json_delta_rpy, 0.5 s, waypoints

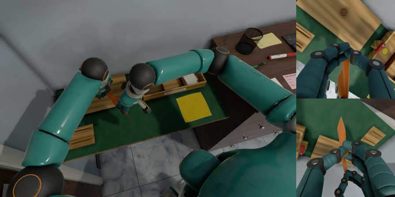R 481 22 213, 28 19 -94, -16 98 15, 0, tips 0 -6 146, 12 2 147, -12 2 147. L 599 44 214, 34 -7 -94, 16 -98 13, 0, tips 0 6 146, 12 -1 146, -12 -1 147. Base. Camera 189 143 814, 38 -30 -87, -66 -75 -3

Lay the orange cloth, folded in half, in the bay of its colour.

{"right": {"position": {"x": 0.1, "y": 0.5, "z": -0.1}, "thumb": {"thumb_x": 0.0, "thumb_y": 12.2, "thumb_z": -6.0}, "index": {"index_x": 0.0, "index_y": -9.8, "index_z": -5.0}, "middle": {"middle_x": 0.0, "middle_y": -9.9, "middle_z": -4.8}}, "left": {"position": {"x": 0.4, "y": 0.4, "z": -0.7}, "thumb": {"thumb_x": 0.0, "thumb_y": -11.8, "thumb_z": -5.5}, "index": {"index_x": 0.0, "index_y": 8.8, "index_z": -4.2}, "middle": {"middle_x": 0.0, "middle_y": 9.7, "middle_z": -4.6}}, "base": {"forward": 19.1, "left": -6.7, "turn_left": -9.0}}
